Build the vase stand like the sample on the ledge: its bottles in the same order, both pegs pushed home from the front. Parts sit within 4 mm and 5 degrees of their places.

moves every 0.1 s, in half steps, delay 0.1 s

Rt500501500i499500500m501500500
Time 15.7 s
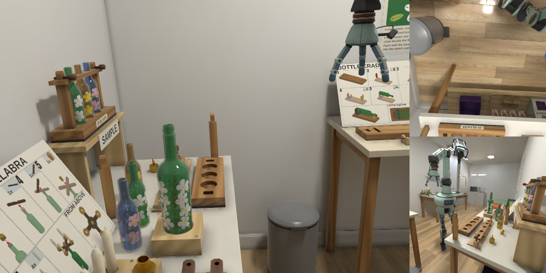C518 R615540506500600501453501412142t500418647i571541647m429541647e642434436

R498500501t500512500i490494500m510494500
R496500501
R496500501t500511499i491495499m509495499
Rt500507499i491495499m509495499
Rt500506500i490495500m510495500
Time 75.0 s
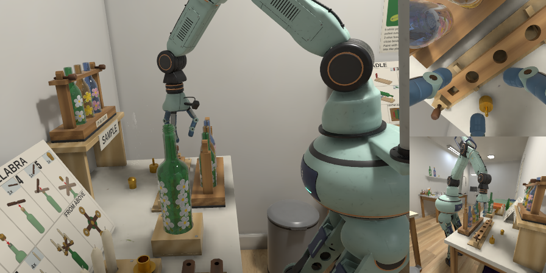C518 R469587524500600501403501475063t500460647i534520647m466520647e522466493

R468566474501536502500t500495500i504503500m495503500
R475572479501530502500t500496500i504502500
R484574484500522500500t500496500i504502500m496502500
R492558494501512502500
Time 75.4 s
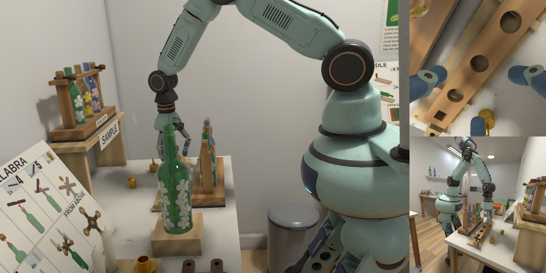C518 R463602519500600501400500499074t500455647i539522647m461523647e514477493

R497538497500504503500
R499518498
hold
hold
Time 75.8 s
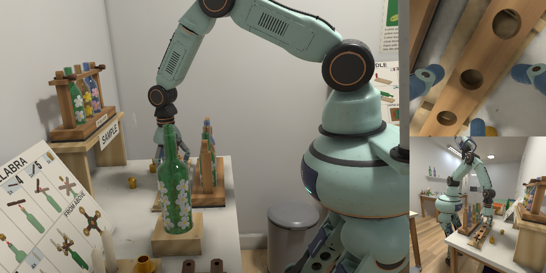C518 R462610518500600501400500503077t500453647i541523647m460523647e512480494

hold
R500506500
R500514500
R500522500
R500526500
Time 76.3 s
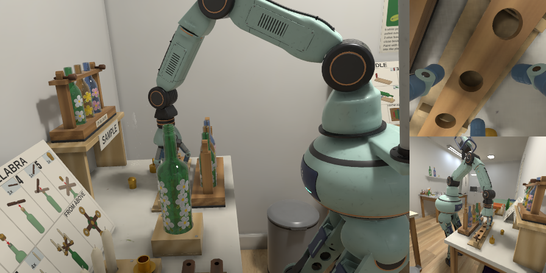C518 R462612518499600501400499503077t500453647i541523647m460523647e511482494

R500522500
R499514498
R499508498
hold
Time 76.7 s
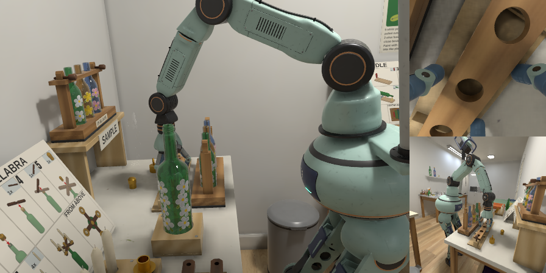C518 R462616518499600501400499503077t500453647i541523647m460523647e510485495

hold
Rt500506500i495497500m505497500
Rt500512500i490494500m510494500
Rt500512500i490494500m511494500
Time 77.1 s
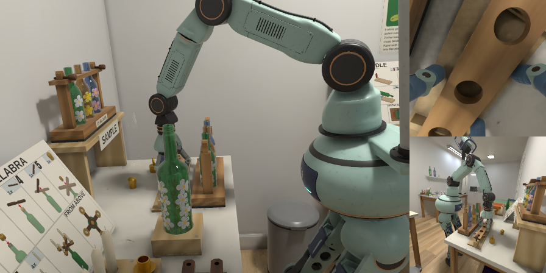C518 R462616518499600501400499503069t500458647i537521647m463521647e510485495

Rt500509500i489494500m511494500
Rt500499500i490493500m498500500
Rt500499499i489492499
Rt500505499i499497499m503496499
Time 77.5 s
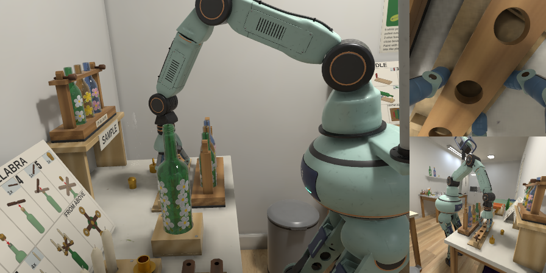C518 R462616518499600501400499503060t500458648i527518647m467520647e510485495

Rt500512498i499496498m510493498
Rt500516497i496495497m515491496
Rt500515496i493492496m511490496
Rt500513497m506490497
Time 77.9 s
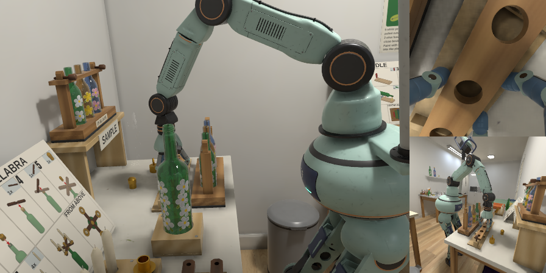C518 R462616518499600501400499503053t500460647i526519646m475519646e510485495

Ri494491497m502490498
Ri496490498m502489498
hold
hold
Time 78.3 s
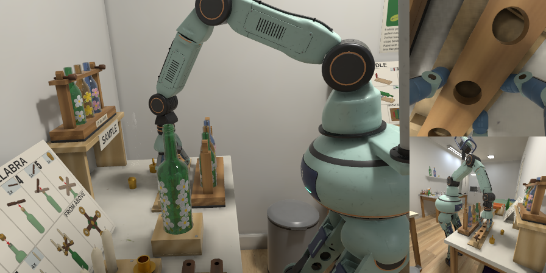C518 R462616518499600501400499503053t500459647i525518646m474518646e510485495

R500486500i498490498m502489498
R500468500
R503442500499500498500i494493498m508493497
R504418499499500496500
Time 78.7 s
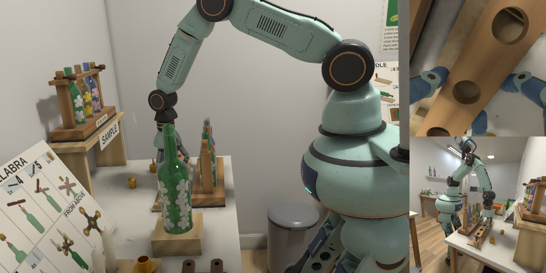C518 R462609518500600501400500503053t500459647i525518646m474518646e512480494

R510402497499500493500
R519394495499500490500
R530398493500500487500m504491498
R541400490500502487500
